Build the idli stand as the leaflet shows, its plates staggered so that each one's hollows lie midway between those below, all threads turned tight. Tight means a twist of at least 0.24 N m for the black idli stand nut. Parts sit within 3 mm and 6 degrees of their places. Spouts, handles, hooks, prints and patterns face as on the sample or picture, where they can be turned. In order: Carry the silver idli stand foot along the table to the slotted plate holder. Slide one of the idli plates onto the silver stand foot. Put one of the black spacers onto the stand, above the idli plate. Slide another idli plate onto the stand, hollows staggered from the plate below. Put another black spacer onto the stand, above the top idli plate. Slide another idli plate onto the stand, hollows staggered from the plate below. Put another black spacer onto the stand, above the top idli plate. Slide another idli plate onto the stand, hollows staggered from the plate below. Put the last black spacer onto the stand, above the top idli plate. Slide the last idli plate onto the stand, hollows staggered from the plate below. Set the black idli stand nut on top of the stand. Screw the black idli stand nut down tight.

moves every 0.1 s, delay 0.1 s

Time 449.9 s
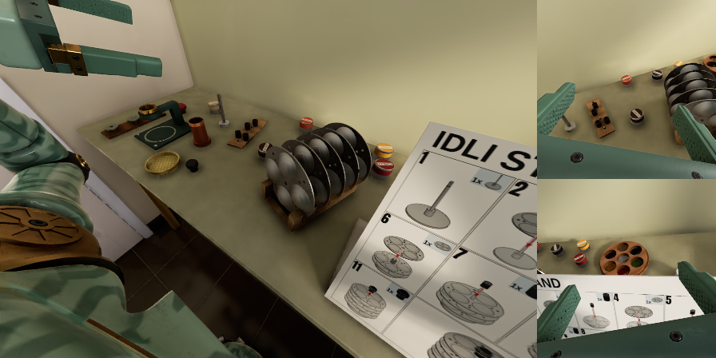C546 R599516247533549581593500462110e609526148 L456513328572530562552536423110e394562314 E534546

hold
E492498
E472492
E442483
E410474
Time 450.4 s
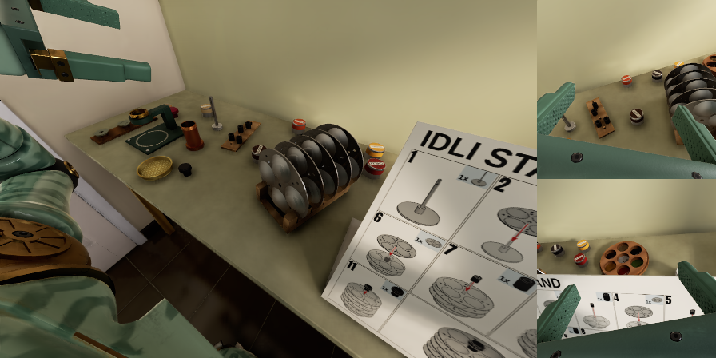C545 R598516254528549583595500468110e614527155 L450513325568530567557536426110e388562307 E531545

E382466
E361460
E350456
E348456
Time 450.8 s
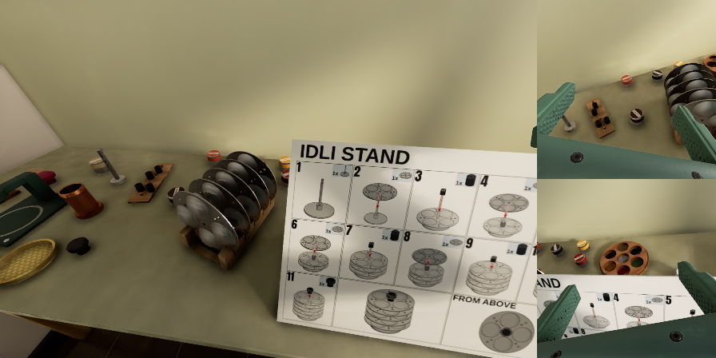C538 R578519292490549586599500511110e634529209 L414516295534530589583536457110e366565252 E506538

E357458
E375463
E401471
E434481
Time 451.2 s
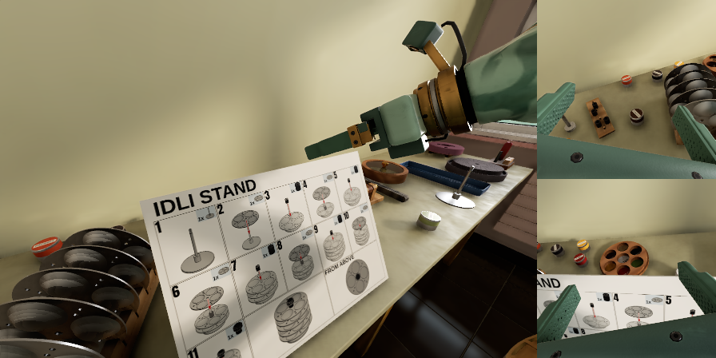C526 R519523328437549560569500572110e615534300 L391520224469530590591536520110e382569161 E466526

hold
hold
hold
hold
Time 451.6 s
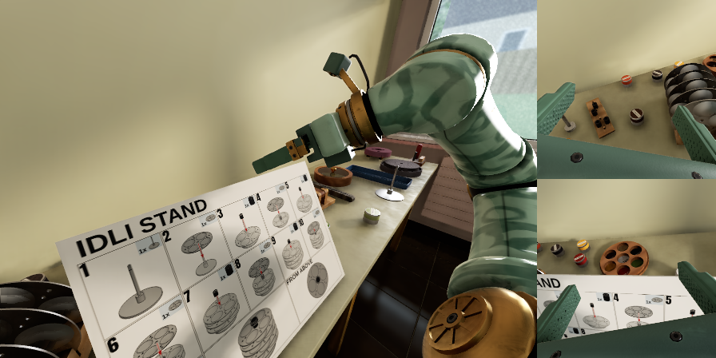C524 R502524330428549549556500583110e601535319 L393521206454530584586536535110e395570142 E456524

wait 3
R501498499 L501498499
R501492499e503492497 L501492499e505493492
R502485498e506482493 L502485498e510486487
R503479497501500501500e508473490 L503479497501500501500e511481487
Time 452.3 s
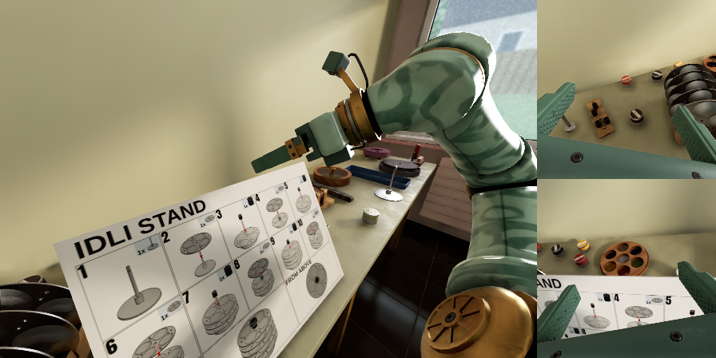C524 R501524330428549549556500583110e601534318 L393521206454530583586536535110e395570140 E456524

R502475498e509468488 L502475498e510476487
R500473499e508464487 L500473500e509472486
R500476500e507466488 L500476500e508474489
R501479500e506471490 L501479499e507479492
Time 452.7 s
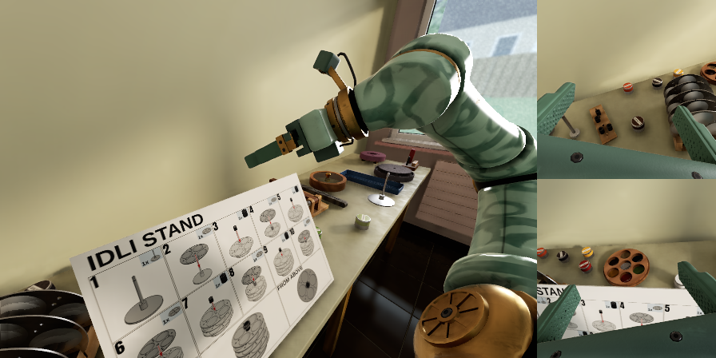C524 R499523332427548549556500583110e601528317 L391520209453529584586537535110e396567138 E456523

R501480500e506472491 L501480499e506480494
R500480500e505471491 L500480500e506480493
R500481500e505472492 L500481500e506479493
R500480500e504471491 L500480500e506478493
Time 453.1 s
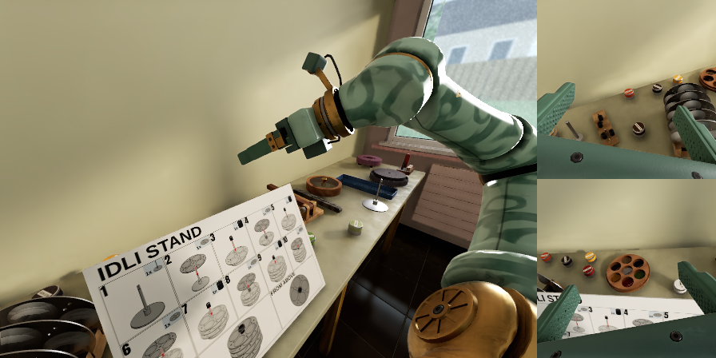C524 R495523337427548549556500583110e600526316 L387520213453529584586537535110e396568138 E456523

R500481500e504472492 L500481500e506479493
R500482500e504472492 L499481500e506479493
R500481500e503471492 L499481501e506479494
R500483501500500500500e503471493 L500483501499500500500e506480494
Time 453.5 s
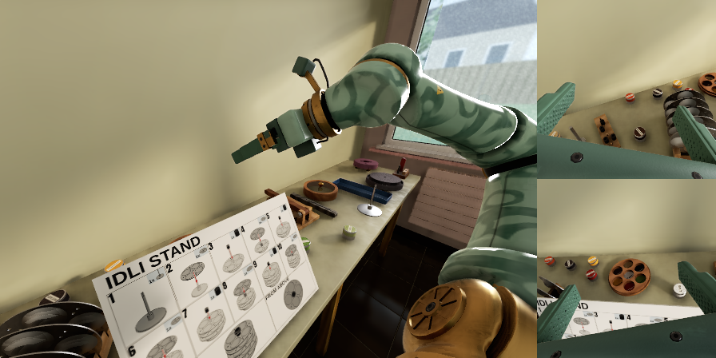C524 R491523340427548549556500583110e599522315 L384520216453529584586537535110e395567138 E456523

R500488501499500499500e502475495 L500488500e506485495
R499495501e501484496 L499495501e504493497
Le502498498
hold
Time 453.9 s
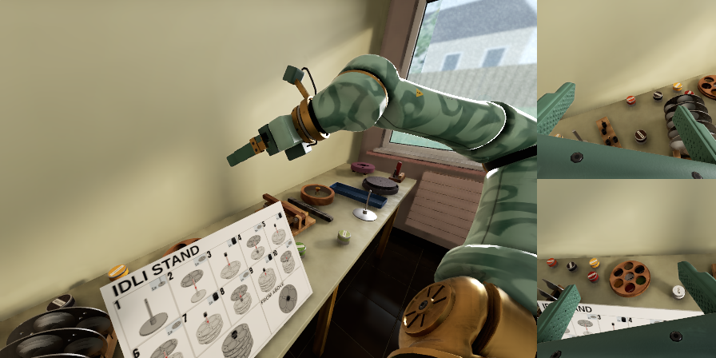C523 R489526343428549548556500583110e597519316 L381523219453530583586537535110e395569139 E456523

hold
hold
hold
B500498499
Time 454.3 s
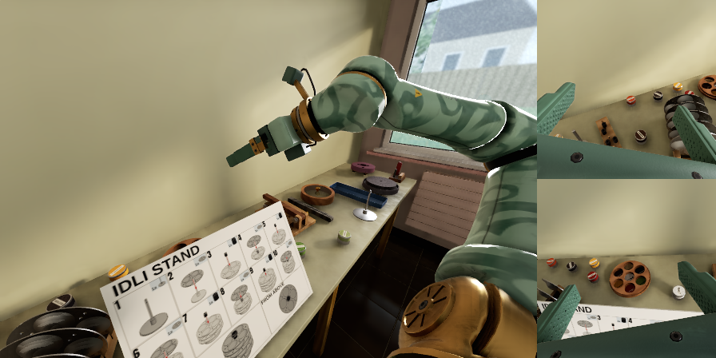C523 R489526343428549548556500583110e598519315 L381523219453530583586537535110e395569138 E456523

B501493495
B502487491
B502481487
B502476483
